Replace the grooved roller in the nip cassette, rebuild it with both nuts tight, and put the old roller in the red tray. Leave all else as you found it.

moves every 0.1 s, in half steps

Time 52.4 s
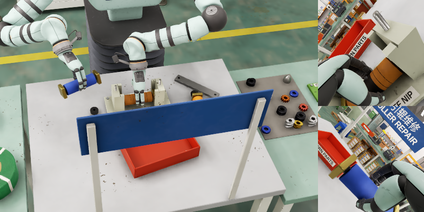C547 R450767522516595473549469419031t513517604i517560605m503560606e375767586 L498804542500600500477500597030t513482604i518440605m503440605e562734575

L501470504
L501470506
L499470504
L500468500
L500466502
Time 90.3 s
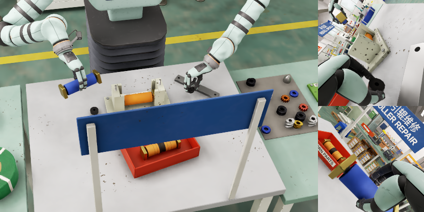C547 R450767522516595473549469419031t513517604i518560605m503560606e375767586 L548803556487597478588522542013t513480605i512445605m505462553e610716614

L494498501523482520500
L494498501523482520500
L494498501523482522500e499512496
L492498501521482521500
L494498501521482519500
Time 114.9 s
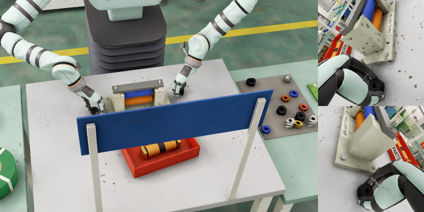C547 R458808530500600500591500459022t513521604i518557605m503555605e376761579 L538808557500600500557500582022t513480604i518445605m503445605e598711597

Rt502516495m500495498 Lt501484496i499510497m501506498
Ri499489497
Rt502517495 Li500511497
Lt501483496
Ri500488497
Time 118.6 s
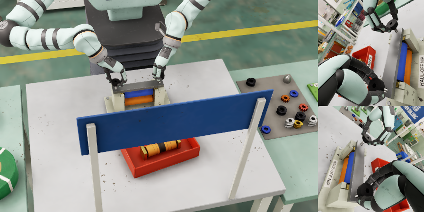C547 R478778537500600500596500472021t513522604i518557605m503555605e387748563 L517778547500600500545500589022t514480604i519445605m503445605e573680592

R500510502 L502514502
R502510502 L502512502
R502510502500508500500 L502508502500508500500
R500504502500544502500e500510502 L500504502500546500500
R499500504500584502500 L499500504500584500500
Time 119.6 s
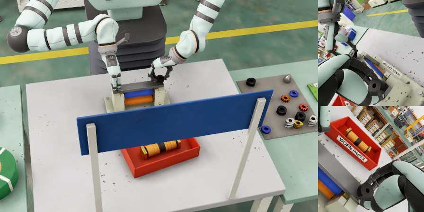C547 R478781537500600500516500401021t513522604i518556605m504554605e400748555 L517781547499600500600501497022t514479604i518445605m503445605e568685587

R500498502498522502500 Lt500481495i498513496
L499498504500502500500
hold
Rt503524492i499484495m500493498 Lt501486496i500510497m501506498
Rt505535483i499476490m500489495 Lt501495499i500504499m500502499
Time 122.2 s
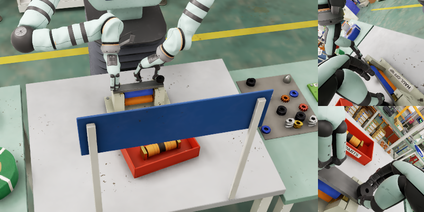C547 R478781537500600499507499400021t514521604i517556605m503554605e403746554 L507781548500600500599500516037t513481604i518431606m503432605e563683585

R512498488500490500500t500499500i501501500 L528500516500482500500t506506500
R524496477500482500500t500499500i501502500m500502500 L534500503500484500500t503508501
R530496472500478500500t501501499i500503500m500503500 L532500486500484500500t500508501
R529498470498478500500t501502499i500506500m500506500 L528500474500484500500t497508500
R517498468498478500500t499499499i500511500m500511500 L513500468500484500500t495507500
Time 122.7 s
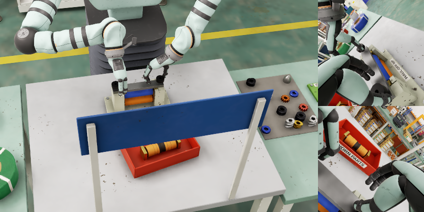C547 R484781531500600500524500403034t515513605i518561605m503558605e404749554 L515781545500600500595500532047t519491605i518431606m503432605e568683588

R502498470498476500500t497497499m500511500 L497498465500484500500t493504500
R485496478498476500500i500506500 L482498473500484500500t493500500
R475496488500476500500t495498500m500504500 L472496484500484500500t494497500
R471496502500476500500t493496500 L468496499500484500500t496495500
R471498516498476500500t492493500 L468496514498484500500t499493500
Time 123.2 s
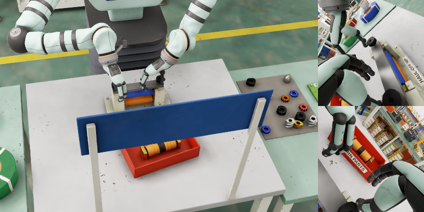C547 R480781527499600500545500411039t513517603i518569605m503568605e398749557 L510782540500600500589500546051t505495604i518431606m503432605e563683586

R480500529498476500500t494490500 L478496525498484500500t504493500
R492498539500476500500t498489501 L491496535500484500500t509494500
R508496540500478500500t500492501 L507498535500484502500t512500501
R523496534500478500500t502495500 L524498530500484502500t511506501
R536498519500476500500t503502500 L536500515502482500500t507509501
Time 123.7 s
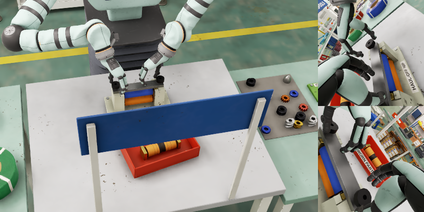C547 R481781535500600499564499423051t509505604i518569605m503568605e393750559 L510781546500600500581500559039t517483604i518431606m503432605e567682588

R540498506500478500500t504504500 L538500500500482500500t502510501
R533498493500478500500t503505500e523512493 L533500485500484500500t499509501
R523498479500478500500t502507500e519510497 L524500473500486500500t495506501
R510498473500478500500t500509500 L509498467500484500500t494503500
R498498473500478500500t496508500 L496498469500486500500t493499500
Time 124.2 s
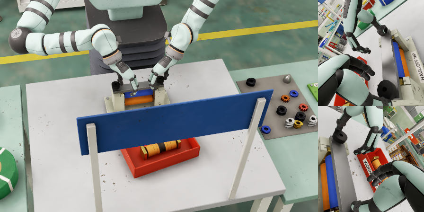C547 R488781532499600500579500438045t519511604i518569605m503568605e398752558 L516781540500600500570500571053t516497605i518431606m503432605e569682589

R493498481t493506500 L493498481500492500500t494496500
Rt492502500 Lt496494500
R496496501498498498500t494499500 Lt498493500
R497496504t495497500 Lt500493500
Rt497496500
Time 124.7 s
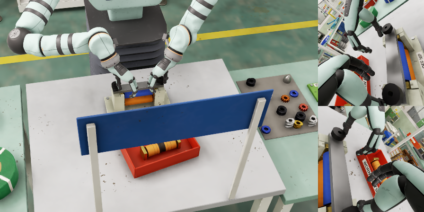C547 R487781530500600499581499442040t511516604i518569605m503568605e397752558 L516782538500600500569500573047t510491604i518431606m503432605e567682588

Rt498495500 Lt502495500
Rt499494500 Lt503496500
R492498501500496502500t499493500 L492498499500496500500t503497500
R480498499500486502500t500492500 L480498495500488500500t503498500
R473498504500478500500 L472498498500484500500t504499500
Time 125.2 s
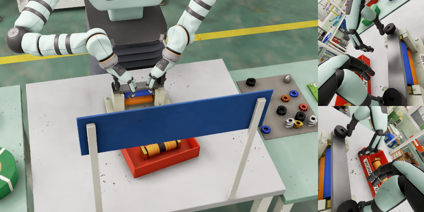C547 R485781529499600499585500448042t509514604i518569605m503568605e395751559 L514782537500600500565500576044t509488604i518431606m503432605e565682587

R469498516500476498500t502491501 L470496510498484500500
R476498529500478500500t503491501 L476496525498484500500t507501500e486500496
R488496539500478500500 L491498535500484500500t507504500e496496501
R506496539500476500500t504496500 L507498533500484500500t505507501e512502504
R521498533500478500500t502502500 L524500528500482500500t502508501
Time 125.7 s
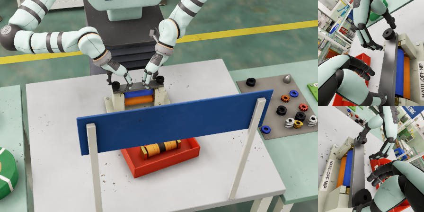C547 R482781537500600499595499468051t513505605i518569605m503568605e390751562 L510781543500600500552500585042t517486604i518431606m503432605e564681587

R531498523502478502500t501505500 L534502515500482500500t499508501
R533498511502478502500 L536500501500484500500t498506500
R529498498500478500500t499506499 L532498488500484500500t496505500
R524498485500476498500t498507499 L526498477500484500500t494502499
R514498476500476500500t495507499 L514498470500486500500t494499500
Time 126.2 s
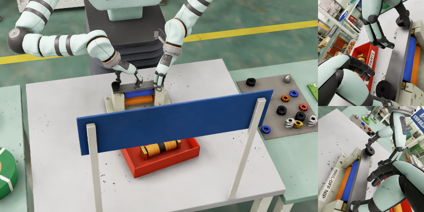C547 R489781538500600500599500489046t521511604i518569605m503568605e397752558 L519782541500600500538500592052t515497604i518431606m503432605e568682589

R498498471500478500500t491506500 L499498467500486500500t494496500
R481498477500478500500t489500500 L486498474500484500500t496494500
R469500489498476500500t492497500 L474498486500484500500t499492500
R465500505498476500500t495494500 L469496502498484500500t502492500
R467498519500478500500t498493501 L469496518498484500500t506494501
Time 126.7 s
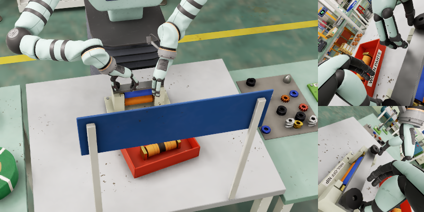C547 R484782535500600499599500511041t507515603i518569605m503568605e396751558 L515782536500600500524500597041t505485603i518431606m503432605e561682586

R475496531500478500500t501493501 L479498531500484500500t509499501e474492496
R488496539500478500500t504494501 L495498538500482500500t509505501e484494500
R504496541500478500500t507496501 L504500543500482500500t507510501
R521498535500476502500t507500500 L508500546500484500500t502512501
R531498521502476502500t507503500 L517498537500484500500t499511500
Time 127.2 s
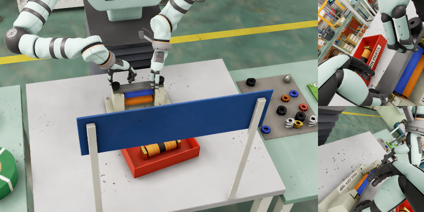C547 R484782543500600499594501533054t513502604i518569605m503568605e395752559 L513782545500600500508500600045t516489605i518431606m503432605e558680586

R533498507502478500500t504506500 L527500522500484500500t497504500e528512500
R527498492500478500500t499508500 L527500510500488500500t497500500e534514501
R519498481500478500500t495508500
R506498473500476500500t490506500
R490500470498476500500t491500500
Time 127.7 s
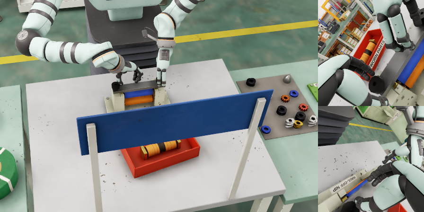C547 R488782540499600500585500552038t516518604i518569605m503568605e405751555 L518782547500600500501500600046t513491604i518431606m503432605e563681587

R475500478498476500500t491495500
R463500493500478500500t494491501
R460498498500478500500t497490501 L497496504
R458498496500478500500t503490501
R468498497500484500500t505493501
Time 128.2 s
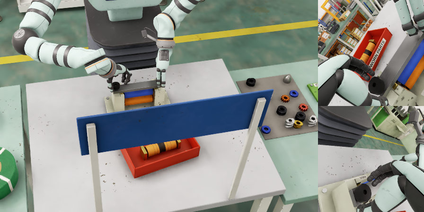C547 R479782537500600500572500569047t509509604i518569605m503568605e402749555 L518782547500600500502500600046t513490604i518431606m503432605e563681587

R486496500500492500500t504498500
R498496500t503502500
hold
hold
R506498517500500502500t501501500 L508496487
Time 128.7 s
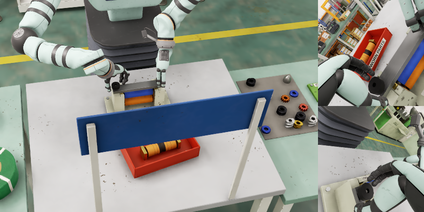C547 R478782538500600500571500571047t512510605i518569605m503568605e402749555 L518782546500600500502500600046t513490604i518431606m503432605e562681587

R511498534 L516496474
R512498540 L520496475502500502500
R511498538 L520496477e520516499
R520498529t500506500 L512498475t500495500e521520495
R532498519502500500500t499508500e527512496 L502498474498500500500t501493500e505518491
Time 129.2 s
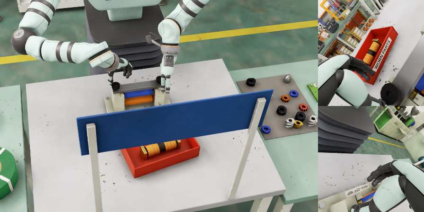C547 R482782546499600500571501570050t517506605i518569605m503568605e402750555 L521782539500600501501499600050t510494604i518431606m503432605e567683587

R536498501t496509500 L491498477t502493500
R533498483t493507499 L481498481t504493500
R529498466t490504500 L471498490t506494500
R521500455t490499500 L465498501500498500500t508497501
R492498458t496496500 L458498514t509501501
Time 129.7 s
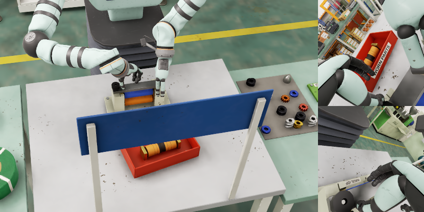C547 R489783538499600501571500571042t511514604i518569605m503568605e411750553 L516782535500600501501499600039t512483604i518431606m503432605e562685585

R462496470t500496500 L456496526t507504501
R447494492t502496500 L476494543t503506500
R448494513 L502496553t498504500
R470496514 L530498543
L544500529t497502500
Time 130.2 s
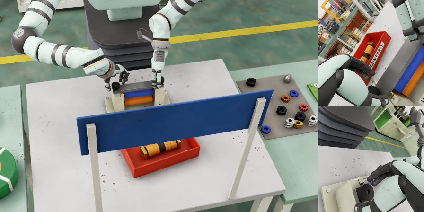C547 R478782538500600500571500570046t512510604i518569605m503568605e402749555 L515782546500600500501500600045t514489605i518431606m503432605e562683585

L532500515
L511498506
hold
hold
hold
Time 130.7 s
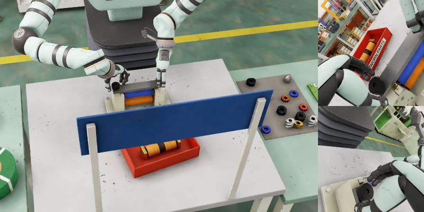C547 R478782537499600500571500571046t512510604i518569605m503568605e403749555 L518782547500600500501500600046t513490604i518431606m503432605e566683587

hold
R502498502t500506500i499495500m500495500 L502496500t500495500i500505500m501505500
hold
R499496504i500495500 Lt500495500i500505500m500505500
R499496504t500504500i500495500m500496500 Lt500496500i500506500m500505500
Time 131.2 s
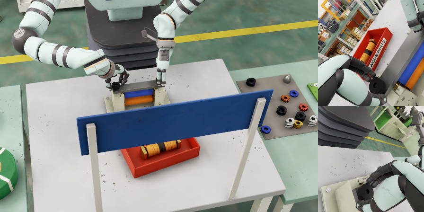C547 R478782537499600500571500571036t512516604i518564605m503564605e402749555 L518782547500600500501500600036t513485605i518437606m503437605e566683587

Rt500504500i500495500m500496500 Lt500496500i500506500m500505500
Ri500495500m500496500 L500498502t500496500i500506500m500505500
Rt500503500i500495500m500496500 Lt499496500i500506500m500505500
Rt500504500i500495500m500496500 Lt499496500i500506500m500505500
Rt500499500i500495500m500496500 Lt500495500i500501500m500505500
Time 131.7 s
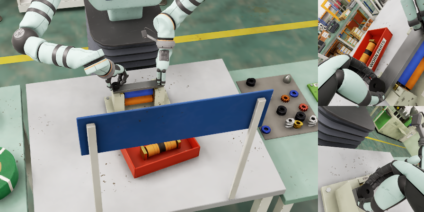C547 R478782537499600500571500571026t512519604i518557606m503557605e402749555 L518782546500600500501500600025t513481605i518444606m504444605e566683587

R500498502498506500500i500500499m500496500 L502496502500504500500t500501500m500505500
R500498502498538500500i500501500m500496500 L502498502500526500500t500494498i500507498m500501499e515502506
R500498502500574500500t501505499i500496499m500499500 L500498502500550500500t501480494i499516495m500505497
R500498502500592500500t502518496i499487497m500496498 L499496504500560500500t502473491i499520493m500507497
R500496502498592500500t503530490i499479493m500491496e451508529 L499496504500560500500
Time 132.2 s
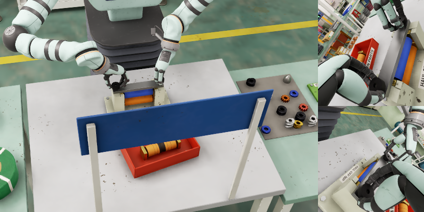C547 R478782538498600500598502522023t513520604i518556605m503556605e393750559 L518782546500600500537500593021t514479604i517444606m503446605e572684589

R500496502498560498500t504533487i499477491m500489495 L499496504500540500500i500520493
R500496500500522498500 Lt501474490i500522492m501507497
Rt504530488i498479492m501489496 Lt501471488i500524490m501508496
Rt504532486i497478491m501488495 L500496502500500500500t501468486i499526489m501509496
hold
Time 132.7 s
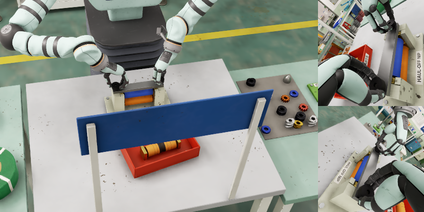C547 R478782538499600500600501504021t512521604i518555605m504555605e390751562 L518782546500600500548500588021t514478604i519444606m503447605e574684590

R500496500498504500500i499477490 L499496504500504500500
R500496500500526500500 L497496504500526500500
R500496500500550500500 L497496504500550500500
R500496498498540500500 L499496504500540500500
hold
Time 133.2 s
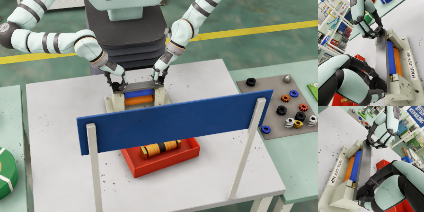C547 R479782538499600500598501479021t512521604i516555605m503555605e387750563 L518782546500600500569500572020t515478604i521444606m503446605e575683591

hold
R498496498500530500500 L497496504502530500500
R498496498500554500500 L497496504502554500500
R498496498498540500500 L499496504500538500500
L499496504500514500500
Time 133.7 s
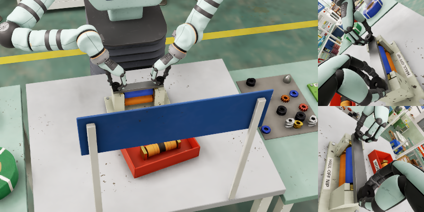C547 R479782538500600500589500454021t510521604i516554605m504555605e387750563 L518782546500600500585500552020t517478604i521444606m503447605e572682590

hold
Lt497469486i495527488m501509496
R496496497500506500500 L497496506500504500500
R496496497500530502500 L497496506500528500500
R496496497498550502500t508533486m500489496 L497496506502550500500
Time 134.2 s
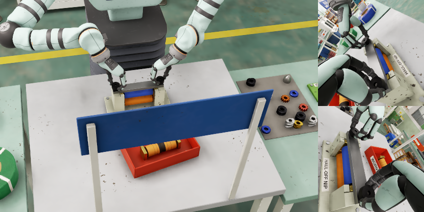C547 R479782538499600501581501442021t509521604i516554605m504555605e387750563 L518782546500600500592500539020t517477604i519443606m502447605e571682590

R494496497498538500500 L497498506502538498500
R494496497498516500500 L499498506500516498500t495469487m502510496
hold
hold
R494496497500530502500 L497498506502530500500t492470486m503510495e494512489
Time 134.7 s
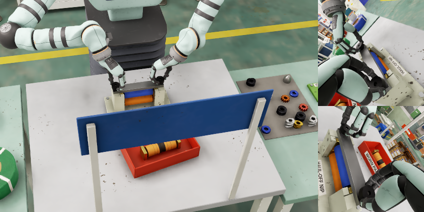C547 R479782538500600500572500431021t508521604i516554605m503556605e388750562 L518782546500600499597500525019t519477604i519443606m502448605e569682589

R494496497500556502500 L497498506502554500500
R494496497498542502500t511533486m501487495 L499498508502540498500
R492496497
Rt514534486i500479491 Lt489470486i498529487
hold
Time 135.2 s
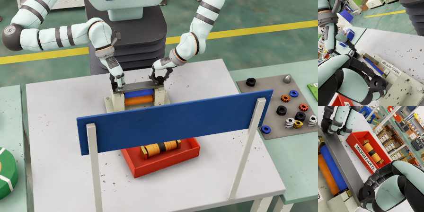C547 R479782537500600500554500416020t507521604i520552605m504556605e392749560 L518782546500600499600500503019t520477604i517442606m502448605e567684586

R492496499500508502500
R494496499500532500500t513534485i496481491e520506491 Lt487470486
R498496502500552500500
R500496502500538502500
Rt514532485i489482491 Lt485470485
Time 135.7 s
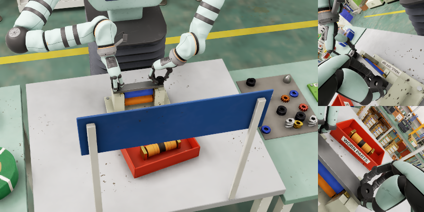C547 R478782537500600500531500405016t507523603i527549604m504554605e397749557 L518782546500600499600500503019t520477604i515442606m502448605e567684587

hold
Rt516532485i490481491
R500494502498506500500t517532485i490480490m500489495
R500496502500530502500
R496496499500552502500t518533484
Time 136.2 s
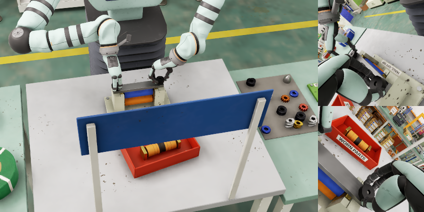C547 R479782537500600500517500401019t507522604i519554606m502554605e399749556 L518782546500600499600500504020t518477604i515442606m502447605e567684587

R496496499498540502500
Rt519534484i499476489m501491496
R499496504500506502500
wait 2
Rt514526490i499482493m500493497
Rt506509498i499494498m500498499
